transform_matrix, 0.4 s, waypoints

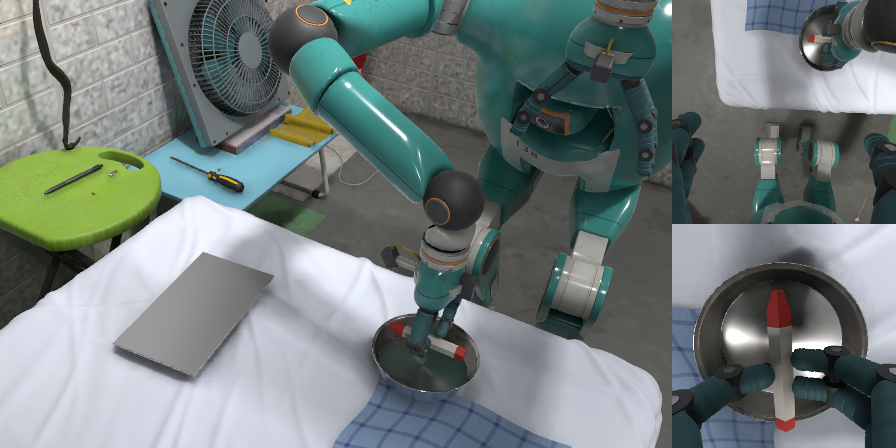R 544 -44 55, -1 1 -100, -100 0 1, 11, tips 0 -15 129, 12 13 130, -12 13 130. L 435 62 352, 0 0 -100, 0 -100 0, 126, tips 0 75 145, 12 -74 147, -12 -74 147. Camera 1195 126 718, -73 -36 -59, -48 87 6
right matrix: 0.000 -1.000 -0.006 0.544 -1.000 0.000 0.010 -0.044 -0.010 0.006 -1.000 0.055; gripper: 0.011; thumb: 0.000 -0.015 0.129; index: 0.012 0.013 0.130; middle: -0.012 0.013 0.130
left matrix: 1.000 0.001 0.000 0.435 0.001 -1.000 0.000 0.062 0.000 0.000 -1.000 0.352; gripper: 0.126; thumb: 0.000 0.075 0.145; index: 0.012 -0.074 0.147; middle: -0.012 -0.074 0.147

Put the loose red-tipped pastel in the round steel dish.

right matrix: -0.002 -1.000 -0.001 0.546 -1.000 0.002 0.011 -0.042 -0.011 0.001 -1.000 0.022; gripper: 0.000; thumb: 0.000 -0.012 0.128; index: 0.012 0.010 0.129; middle: -0.012 0.011 0.129
